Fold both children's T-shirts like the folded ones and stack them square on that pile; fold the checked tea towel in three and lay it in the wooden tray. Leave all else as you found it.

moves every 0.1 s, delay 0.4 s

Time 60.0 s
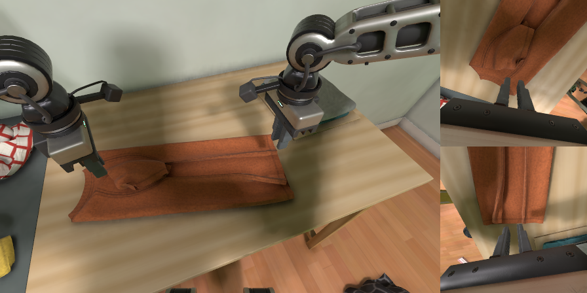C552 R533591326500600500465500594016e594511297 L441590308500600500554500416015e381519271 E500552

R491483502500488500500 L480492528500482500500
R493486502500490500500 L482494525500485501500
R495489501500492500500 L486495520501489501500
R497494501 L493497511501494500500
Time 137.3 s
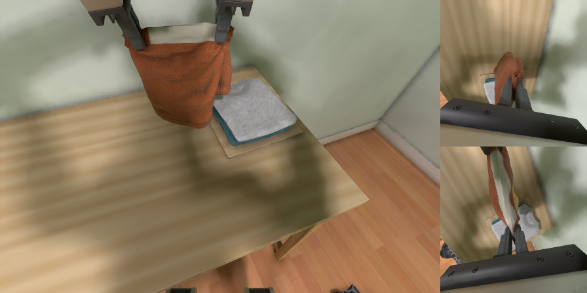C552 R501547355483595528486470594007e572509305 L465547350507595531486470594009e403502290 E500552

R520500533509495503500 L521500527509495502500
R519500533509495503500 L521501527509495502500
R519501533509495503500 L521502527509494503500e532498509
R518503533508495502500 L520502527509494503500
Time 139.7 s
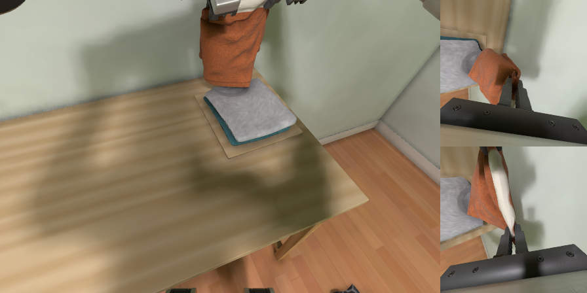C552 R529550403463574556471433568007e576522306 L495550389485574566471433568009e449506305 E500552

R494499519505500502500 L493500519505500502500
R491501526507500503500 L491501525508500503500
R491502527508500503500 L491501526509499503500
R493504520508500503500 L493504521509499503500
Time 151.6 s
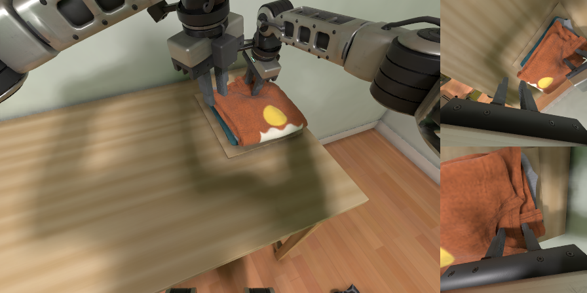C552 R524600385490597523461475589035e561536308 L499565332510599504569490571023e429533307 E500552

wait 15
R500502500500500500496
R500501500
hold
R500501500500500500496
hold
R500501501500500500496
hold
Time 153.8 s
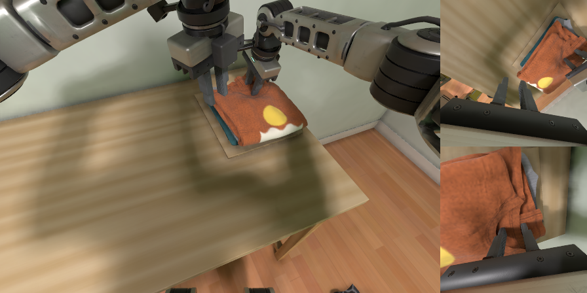C552 R524600384490597522461475589031e561536308 L499565332510599504569490571023e429533307 E500552

R500500500500500500496
hold
R500500500500500500496
hold
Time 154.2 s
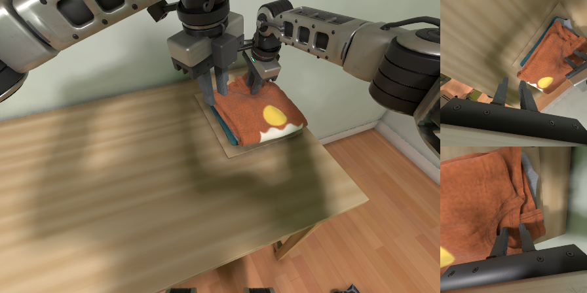C552 R524600385490597522461476589024e561537308 L499565332510599504569490571023e429533307 E500552

R500500500500500500496
R500499501
R499494502501500500497
R498488504
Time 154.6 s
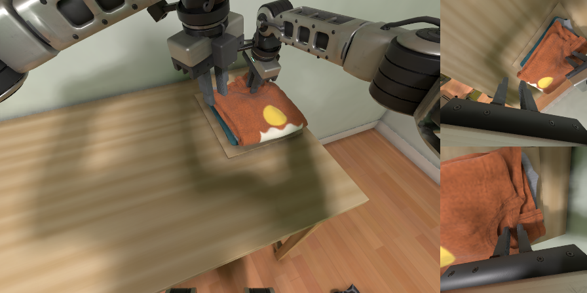C552 R524600384490597522461476589016e561536308 L499565332510599504569490571023e429533307 E500552

R498484505500501500497
R497485505
R498491502
hold
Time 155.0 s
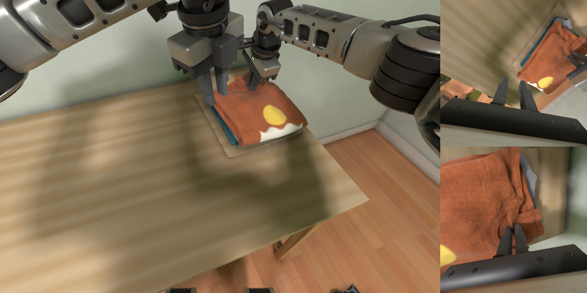C552 R523598385490597523461475589008e561536308 L499565332510599504569490571023e429533307 E500552

R500500500500500500497
hold
hold
R500500500500500500506
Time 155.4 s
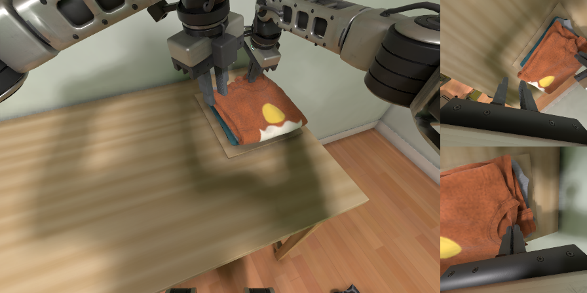C552 R523593386490597522462476589002e558533309 L499565332510599504569490571023e429533307 E500552

hold
hold
hold
hold
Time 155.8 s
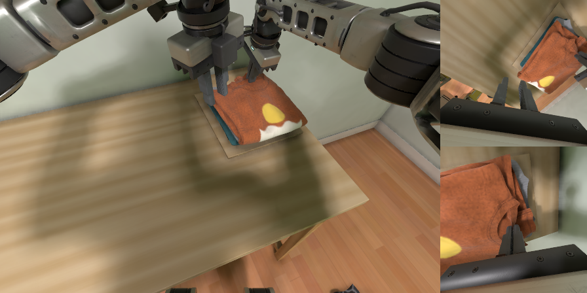C552 R523593386490597523462476589002e558533309 L499565332510599504569490571023e429533307 E500552

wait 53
R499494501502500501500
R497488503503500501500
R495485505504500502500
R492487506505500502500
R491492508506500502500
R489499510506499503500
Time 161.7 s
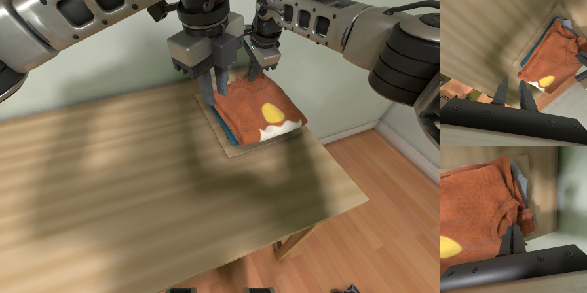C552 R522592387490596524462474589002e559533309 L499565332510599504569490571023e429533306 E500552

R489506512506499503500
R490511512506500503500
R492514509505501502500
R494514506504500501500
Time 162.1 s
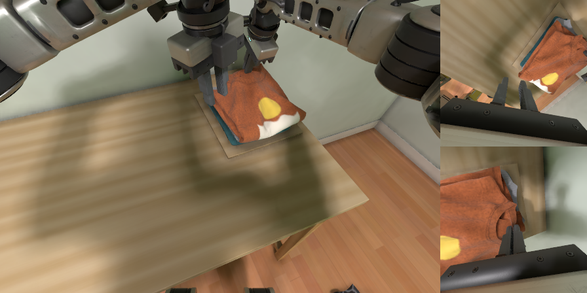C552 R519587390487594531463466586002e560531309 L499565332510599504569490571023e429533307 E500552

R497513504503500501500
R498512503
hold
R500502500
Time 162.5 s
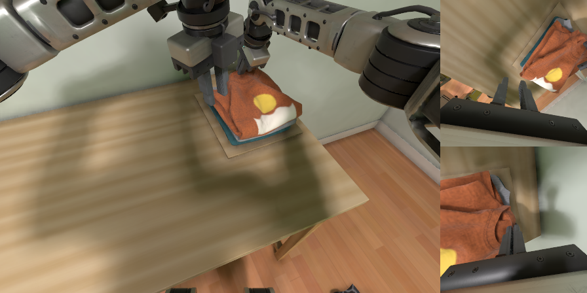C552 R515592394484591538464458584002e557534309 L499565332510599504569490571023e429533307 E500552

hold
hold
hold
R500500500500500500518
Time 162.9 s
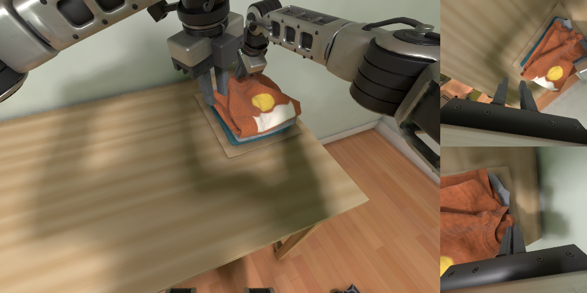C552 R514596395483590540465456583002e555537308 L499565332510599504569490571023e429533306 E500552

hold
hold
hold
hold
hold
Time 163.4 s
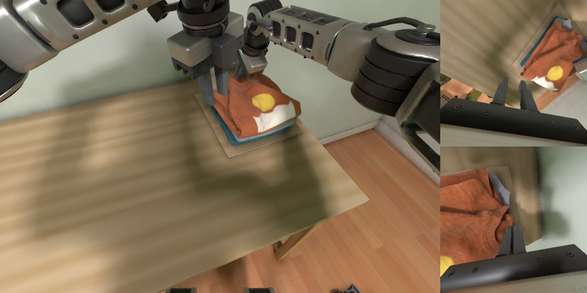C552 R514596395483590540465456583004e555537308 L499565332510599504569490571023e429533307 E500552

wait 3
R500493499
R500485498
R502478497
R504475496
R506476494498500500500
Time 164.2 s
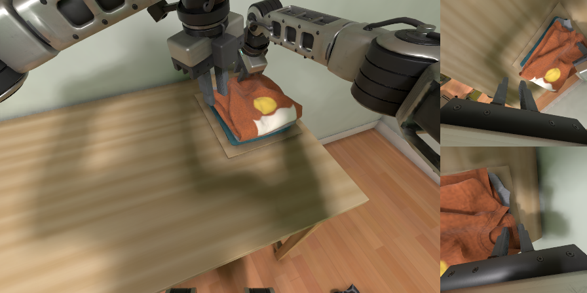C552 R514596395483590540465456583020e555537308 L499565332510599504569490571023e429533307 E500552

R507479493495500499500
R508481491494501499500
R510482490494501499500
R514482489494501499500
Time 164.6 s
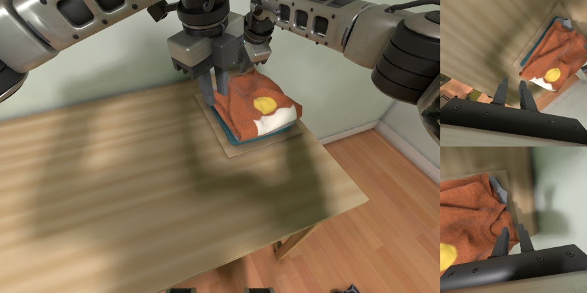C552 R515586393483590540465456583020e560532309 L499565332510599504569490571023e429533307 E500552

R516483487494501499500
R518484486494501499500
R520485485493501499500
R522486484493501499500
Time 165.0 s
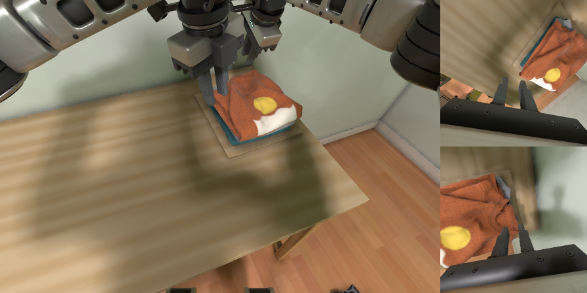C552 R519578389485593532465464586020e563527309 L499565332510599504569490571023e429533307 E500552

R524487482494501499500
R527489481494501499500
R528490480494501499500
R530492479493502499500
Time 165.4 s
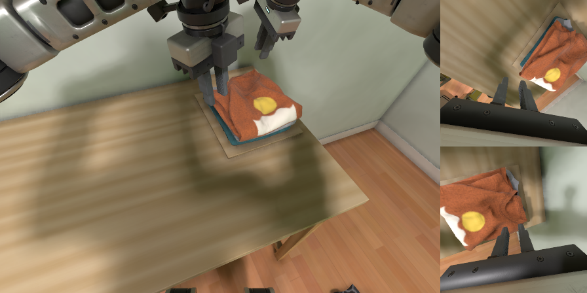C552 R528571383486596524466473590020e570523308 L499565332510599504569490571023e429533307 E500552

R531495479494502499500
R527497482495501500500
R520498486496500500500
R511499492
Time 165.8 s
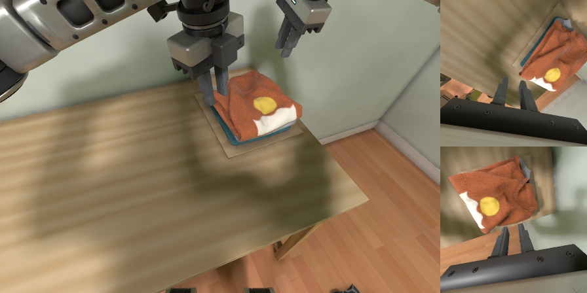C552 R539566375488598516467481592020e580520305 L499565332510599504569490571023e429533307 E500552

hold
hold
hold
L500500504501504501516e499494500
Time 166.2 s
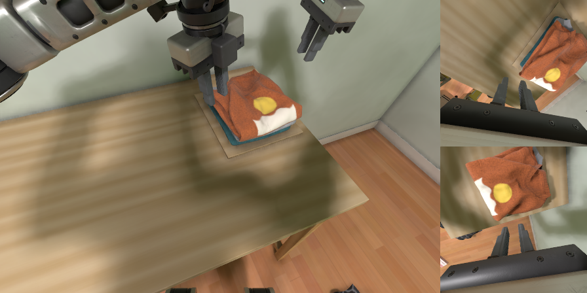C552 R550565368489599509468487594020e590519300 L499565332510599504569490571023e429533307 E500552

L499501508502509501500e500487501
Re500497499 L499501512502513501500e502489500
L499502516503516502500
L500503517503518502500
L500504517503518502500
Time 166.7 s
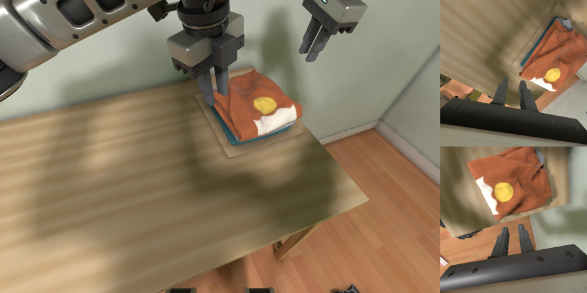C552 R550565368489599509468488594020e591519300 L499565332510599504570490571023e429532307 E500552

L500505517504518502500
L500506517504518503500
L500506517503518503500
L501506517503518502500
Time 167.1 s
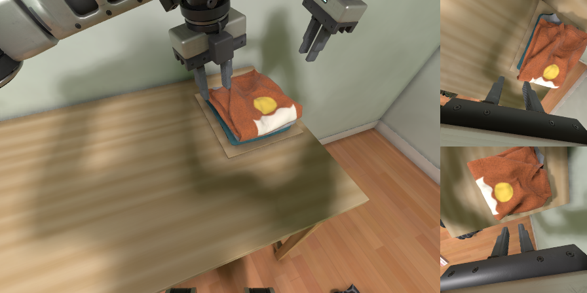C552 R550565368489599509468488594020e591518300 L498566338508599506583490554039e430529307 E500552

L501508517504518502500
L501509517504518502500
L501509517503518502500
L501509517503518502500
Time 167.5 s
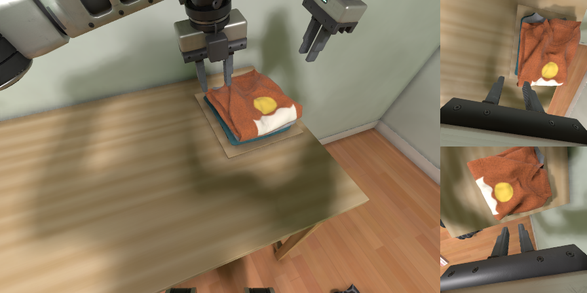C552 R550565368489599509468488594020e591518300 L498569346506599509596492526039e433528308 E500552

L501509517504518502500
L501509517504518503500
L501510517503518503500
L502510517503518502500
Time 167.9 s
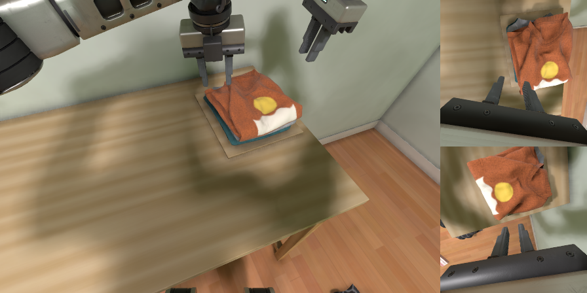C552 R550565368489599509468488594020e591518300 L499572353506599512600494499039e436529308 E500552

L501511518503518502500
L502512519503518503500
L502513521503518503500
L503515520503518502500
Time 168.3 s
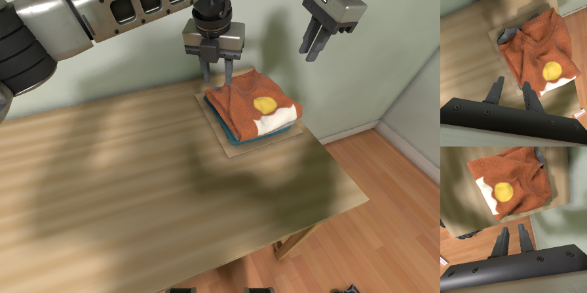C552 R550565368489599509468488594020e591518300 L499576361506599515596499473039e440530308 E500552

L502518518503518502500
L502520515503517503500
L502523511502515503500
L502527506501511502500
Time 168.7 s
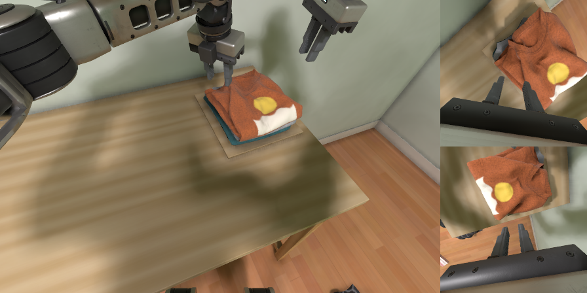C552 R550565368489599509468488594020e591518300 L500581369506598517585504448039e446531309 E500552

L501528503501506501500
L500525501501502500500
L500514501
L500505500
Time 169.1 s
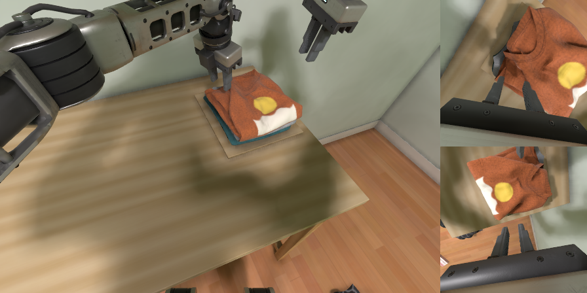C552 R550565368489599509468488594020e591518300 L501590375507598519570509429039e453534308 E500552

hold
hold
hold
hold
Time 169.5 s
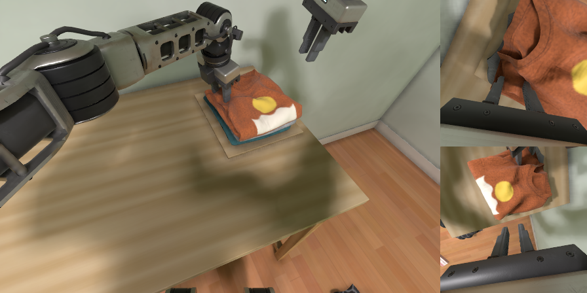C552 R550565368489599509468488594020e591518300 L501599376508598519565510425039e456539307 E500552

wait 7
L500502500500499500490
L500501501500499500490
L500501501500500500490
L499501501500500501490
L499501501500500501490
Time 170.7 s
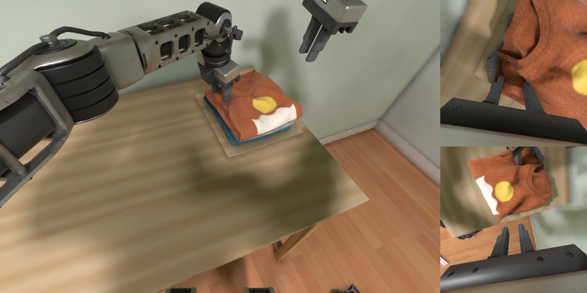C552 R550565368489599509468488594020e591518300 L501599376508598519566510425039e455539307 E500552

L499501501500500500490
L499501501500499500492
L499501500500499500495
hold
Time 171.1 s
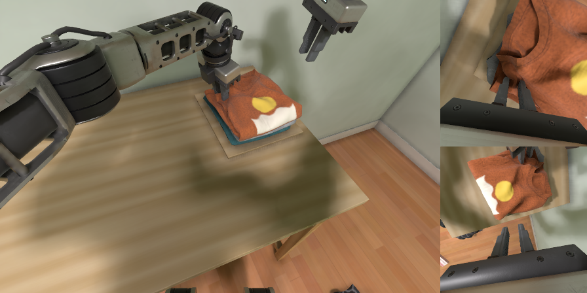C552 R550565368489599509468488594020e591518300 L502599376508598519565509425015e456539307 E500552

hold
hold
L499501500500500500490
hold
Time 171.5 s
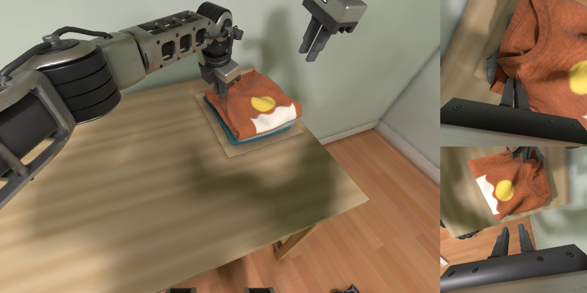C552 R550565368489599509468488594020e591518300 L501599376508598519566509425005e456539307 E500552

L498497502
L496492504500499501500
L496488505
L497487504
L498491503
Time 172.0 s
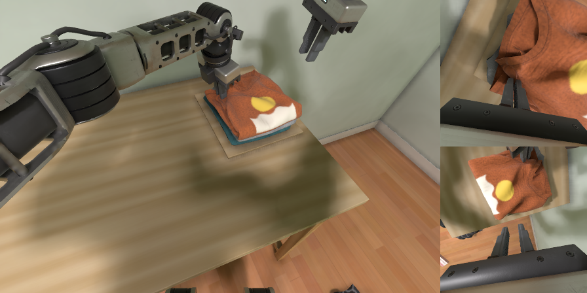C552 R550565368489599509468488594020e591518300 L502599376508598519565509425004e456539307 E500552

hold
hold
hold
hold
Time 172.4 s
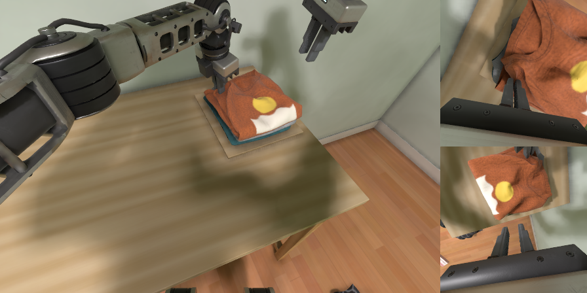C552 R550565368489599509468488594020e591518300 L500595378507598519566510425004e457537307 E500552

L495500503504500499500
L490501505507501498500
L490506504505501498500
L495510502502500499500
L499508501
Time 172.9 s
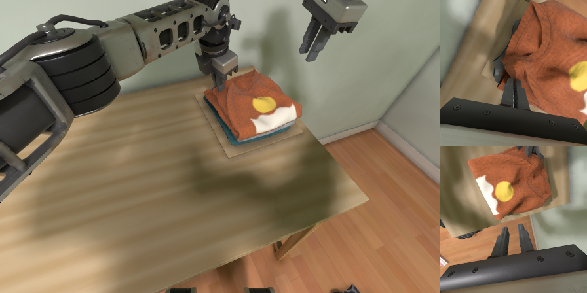C552 R550565368489599509468488594020e591518300 L500594378507598520566510425004e457536307 E500552

hold
hold
hold
hold
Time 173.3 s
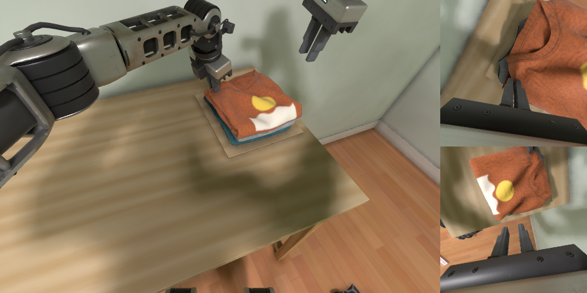C552 R550565368489599509468488594020e591518300 L496597380509596526566514426004e449538308 E500552

hold
L500500500500500500514
hold
hold
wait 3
